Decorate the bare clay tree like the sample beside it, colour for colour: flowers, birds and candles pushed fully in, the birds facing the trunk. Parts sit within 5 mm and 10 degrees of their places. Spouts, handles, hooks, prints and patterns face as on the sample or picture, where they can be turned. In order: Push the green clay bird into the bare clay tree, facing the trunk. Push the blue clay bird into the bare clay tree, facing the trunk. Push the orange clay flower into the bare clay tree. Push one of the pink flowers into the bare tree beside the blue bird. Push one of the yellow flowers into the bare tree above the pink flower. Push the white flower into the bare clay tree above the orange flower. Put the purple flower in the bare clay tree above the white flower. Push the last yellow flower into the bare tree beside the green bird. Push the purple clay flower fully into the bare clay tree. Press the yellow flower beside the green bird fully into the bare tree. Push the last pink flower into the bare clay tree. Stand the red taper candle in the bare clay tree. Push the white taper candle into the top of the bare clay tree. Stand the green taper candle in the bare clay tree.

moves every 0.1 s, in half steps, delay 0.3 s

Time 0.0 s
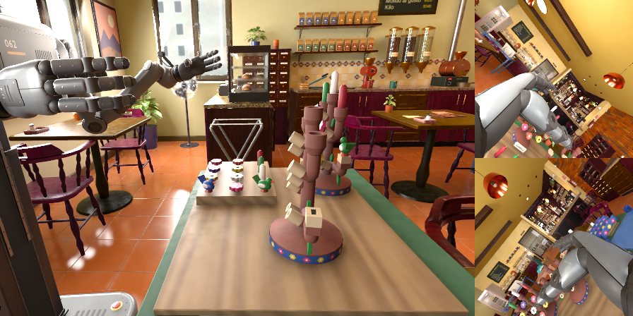C518 R454501352577494564564499423096t517487622i529606624m506607625r482607621e323544349 L470491504543488410413522456096t517513622i529394624m506393625r482393621e350548527

hold
B501500496
B505500485
B511500469
R502502498 L506502497 B516499453
R504504496 L508502495 B519499442
L503500494 B522499435
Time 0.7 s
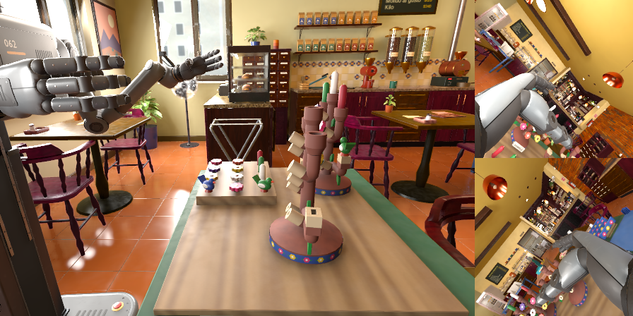C518 R452500349578494562562499421096t517487622i529606624m506607625r482607621e322544350 L473491501540488409412522458096t517513622i529394624m506393625r482393621e352548527

R500500496 L500498496 B524498431
B525498428
B524498431
B522499439
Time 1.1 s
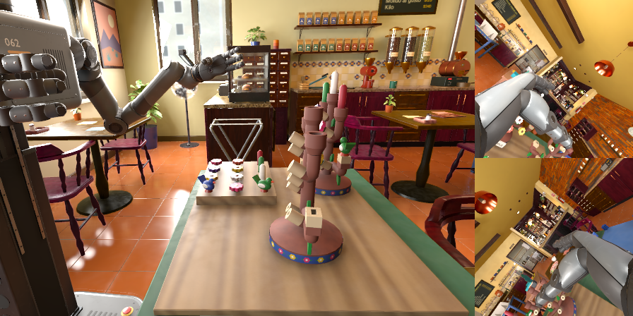C518 R446501332587494549549499413096t517487622i529606624m506607625r482607621e316544353 L490491478526488404407522472096t517513622i529394624m506393625r482393621e375548522

B519499447
B515499457
L496498504 B511499469
R498498504 B505500485
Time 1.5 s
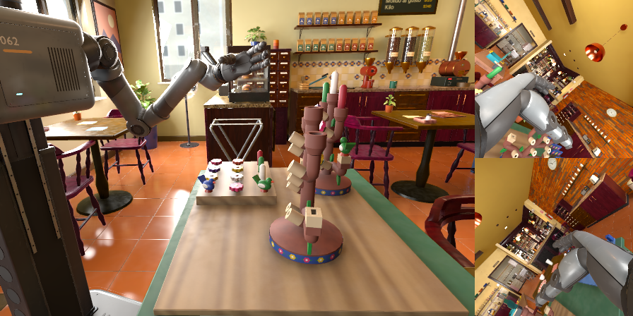C518 R431501307596494528528499404096t517487622i529606623m506607625r482607621e310543357 L507491439503488401403522494096t517513622i529394624m506393625r482393621e404548511

R502498504 L499500506
R500498504
hold
hold
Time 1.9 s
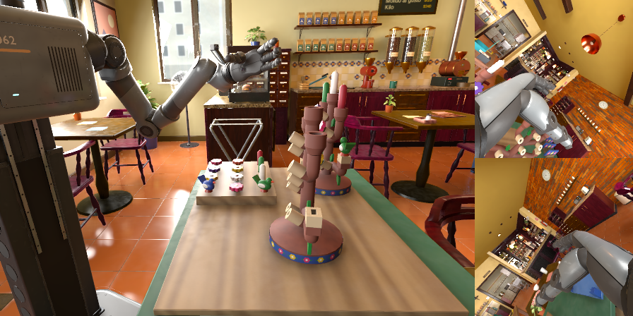C518 R425501300598494520520499402096t517487622i529606623m506607625r482607621e307543360 L511491426495488401402522502096t517513622i529394624m506393625r482393621e416548503

hold
L500500498
hold
hold
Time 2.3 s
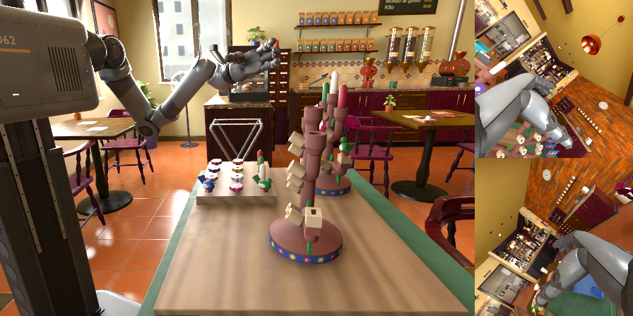C518 R425501301598494520520499402096t517487622i529606623m506607625r482607621e308544360 L511491427496488401402522502096t517513622i529394624m506393625r482393621e415548504

hold
hold
hold
Lr501511502
Lr504542495
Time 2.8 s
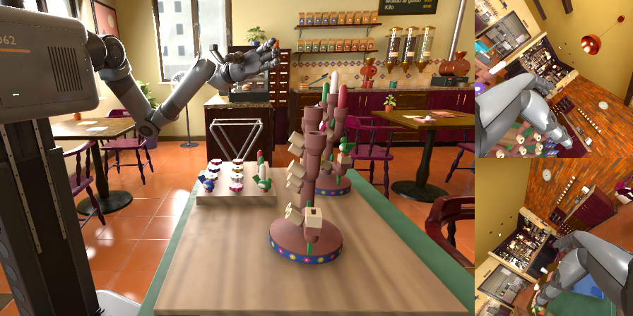C518 R425501301598494520520499402096t517487622i529606623m506607625r482607621e308544360 L511491427496488401402522502096t517513622i529394623m506393625r482393621e415548504

Lr505564468
Lr504554450
Lr501527455
hold
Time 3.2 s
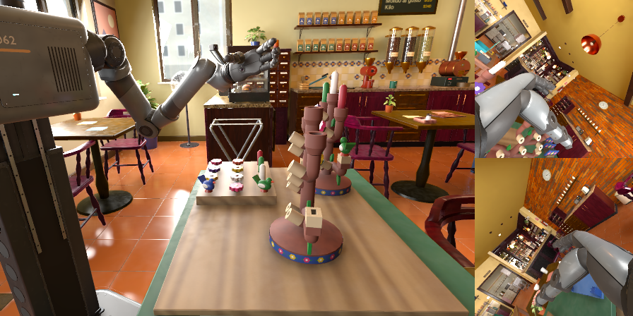C518 R425501301598494520520499402096t517487622i529606623m506607625r482607621e308544360 L511491427496488401402522502096t517513622i529394624m506393625r483407623e415548504

Lr500501492
Lr500500495
R500498500502500498500 Lr500499496
R504494504509498493500 Lr500499497
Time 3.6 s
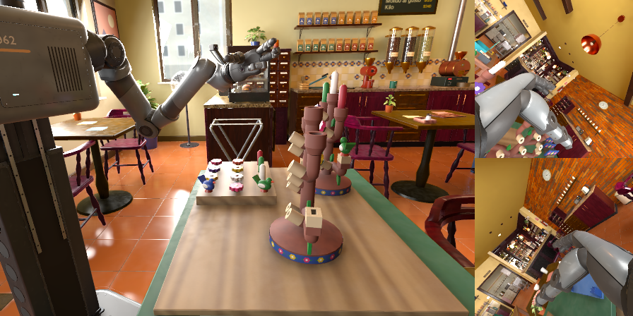C518 R425501301598494520520499402096t517487622i529606623m506607625r482607621e308544360 L511491427496488401402522502096t517513622i529394624m506393625r487460574e415548504

R509486509520492484500e506504495
R515476512535488472500e507504491
R518470514550484462500e515508490
R520466514563478453500e521510492
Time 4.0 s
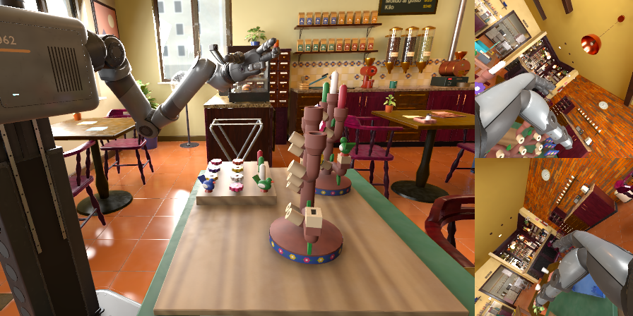C518 R425500301597491521521502402096t517487622i529606623m506607625r482607621e308544360 L511491427496488401402522502096t517513622i529394624m506393625r487460567e415548504

R521466510579474447500e525512489
R524470501595470444500e531514487
R529482493607464442500e535514486
R537500486619460443500e537514486
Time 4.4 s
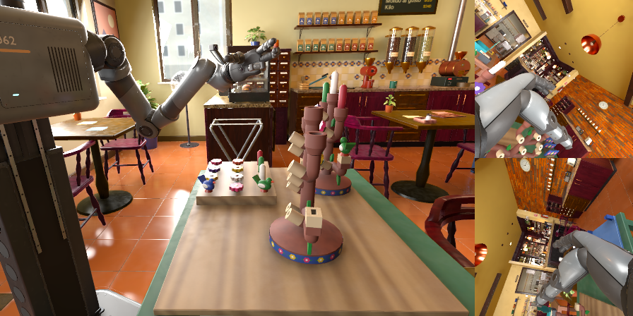C518 R428492304587457523537529412096t517487622i529606623m506607625r482607621e311546358 L511491427496488401402522502096t517513622i529394624m506393625r487460567e415548504

R547526485629458446500e539514486
R561550489638456451500
R578576500644454459500
R591600523647454468500
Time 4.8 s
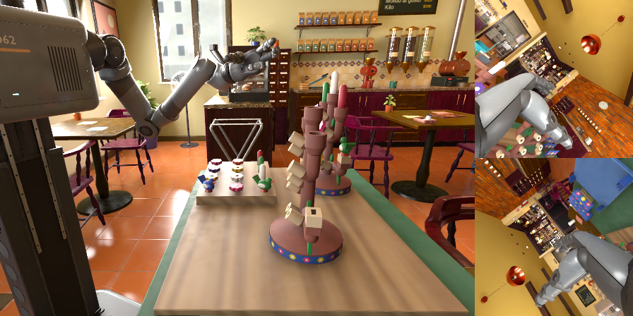C518 R434487302557418489575557466096t517487622i529606623m506607625r482607621e319549355 L511491427496488401402522502096t517513622i529394623m506393625r487460567e415548504

R600618550649456478500
R605628577648458488500e540504480
R602630606641460499500e542502477
R594624627632466508500e544502479
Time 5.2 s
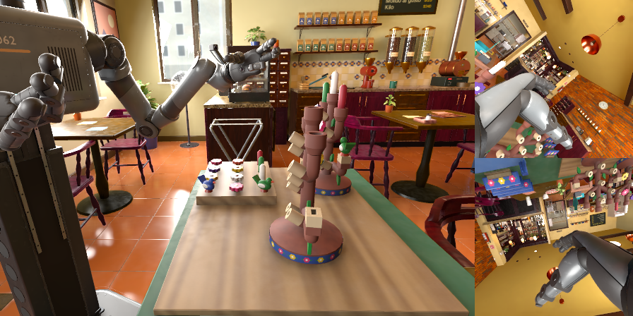C518 R450504300549450428587521545096t517487622i529606623m506607625r482607621e329552353 L511491427496488401402522502096t517513622i529394623m506393625r487460567e415548504

R583612640621470517500e550504483
R572596647605472525500e557502486
R560578647588474529500e559500490
R549560638571478529500e560498494
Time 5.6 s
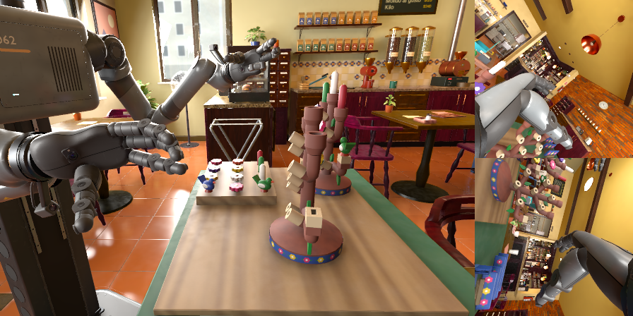C518 R474535323570530436570457557096t517487622i529606623m506607625r482607621e339554351 L511491427496488401402522502096t517513622i529394624m506393625r487460567e415548504

R537544623555480526500
R527530602541484524500
R520518578530486519500
R512510553519490512500
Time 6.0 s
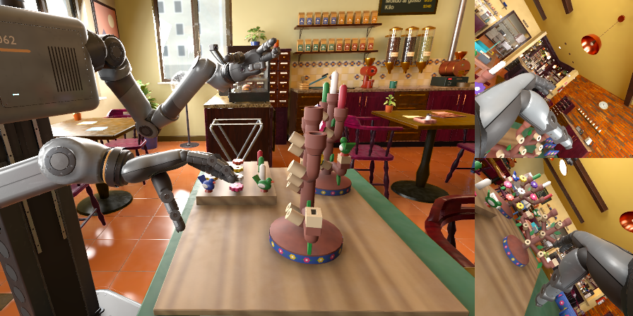C518 R486553353568571481572440535096t517487622i529606623m506607625r482607621e352554350 L511491427496488401402522502096t517513622i529394623m506393625r487460567e415548504

R505504528511494507500
R501500508
R500498500500500500500
hold
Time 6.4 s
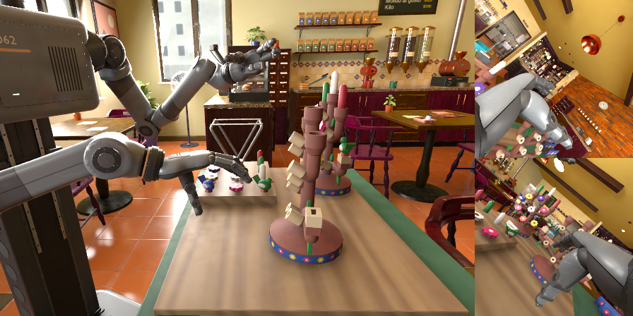C518 R492560377555583512578444527096t517487622i529606623m506607625r482607621e361554351 L511491427496488401402522502096t517513622i529394623m506393625r487460567e415548504

R500500498
hold
Rr500497501
Rr502477499
Rr505443481
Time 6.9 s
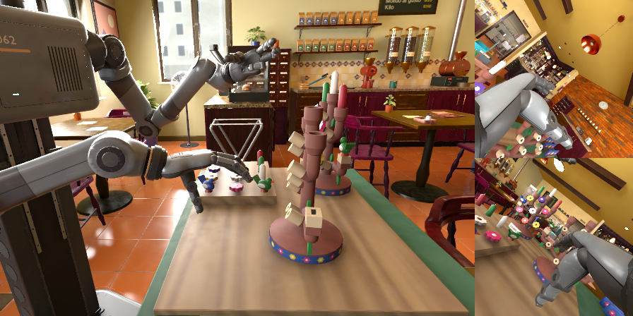C518 R492560378553583514579445527096t517487622i529606623m506607625r482607621e361554351 L511491427496488401402522502096t517513622i529394624m506393625r487460567e415548504

Rr505439456
Rr503458450
hold
hold
Rr500500494
